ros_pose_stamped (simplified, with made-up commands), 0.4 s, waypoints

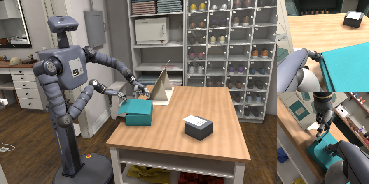R 375 70 924, 25 7 -97, 84 48 25, 96, tips 15 -12 123, 21 106 124, 4 106 125, -13 106 122, -28 104 102. L 508 173 931, 12 -54 -83, -96 -27 4, 94, tips 5 3 124, 21 -105 124, 6 -106 125, -10 -40 66, -22 -39 60. Base. Camera 1028 -1154 1523, -35 87 -36, 94 34 -7
right_pose: {position: {x: 0.3746, y: 0.0695, z: 0.9241}, orientation: {x: 0.504, y: 0.854, z: 0.094, w: 0.092}}
right_gripper: {position: 0.0960}
right_thumb: {thumb_x: 0.0149, thumb_y: -0.0123, thumb_z: 0.1230}
right_index: {index_x: 0.0215, index_y: 0.1060, index_z: 0.1241}
right_middle: {middle_x: 0.0041, middle_y: 0.1064, middle_z: 0.1255}
right_ring: {ring_x: -0.0127, ring_y: 0.1060, ring_z: 0.1216}
right_little: {little_x: -0.0278, little_y: 0.1044, little_z: 0.1020}
left_pose: {position: {x: 0.5080, y: 0.1733, z: 0.9306}, orientation: {x: 0.768, y: -0.572, z: 0.218, w: 0.190}}
left_gripper: {position: 0.0940}
left_thumb: {thumb_x: 0.0049, thumb_y: 0.0034, thumb_z: 0.1237}
left_index: {index_x: 0.0214, index_y: -0.1049, index_z: 0.1240}
left_middle: {middle_x: 0.0063, middle_y: -0.1063, middle_z: 0.1251}
left_ring: {ring_x: -0.0098, ring_y: -0.0401, ring_z: 0.0659}
left_little: {little_x: -0.0217, little_y: -0.0389, little_z: 0.0597}
base: {forward: 0.0000, left: 0.0000, turn_left: 0.000}

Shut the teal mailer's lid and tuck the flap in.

right_pose: {position: {x: 0.3743, y: 0.0699, z: 0.9251}, orientation: {x: 0.503, y: 0.854, z: 0.093, w: 0.092}}
right_thumb: {thumb_x: 0.0151, thumb_y: -0.0126, thumb_z: 0.1225}
right_index: {index_x: 0.0214, index_y: 0.1060, index_z: 0.1242}
right_middle: {middle_x: 0.0041, middle_y: 0.1071, middle_z: 0.1254}
right_ring: {ring_x: -0.0126, ring_y: 0.1068, ring_z: 0.1215}
right_little: {little_x: -0.0277, little_y: 0.1049, little_z: 0.1026}
left_pose: {position: {x: 0.5241, y: 0.1713, z: 0.9515}, orientation: {x: 0.716, y: -0.650, z: 0.202, w: 0.154}}
left_gripper: {position: 0.0960}
left_thumb: {thumb_x: 0.0144, thumb_y: 0.0121, thumb_z: 0.1225}
left_index: {index_x: 0.0229, index_y: -0.1057, index_z: 0.1240}
left_middle: {middle_x: 0.0064, middle_y: -0.1059, middle_z: 0.1250}
left_ring: {ring_x: -0.0099, ring_y: -0.0401, ring_z: 0.0658}
left_little: {little_x: -0.0215, little_y: -0.0388, little_z: 0.0597}
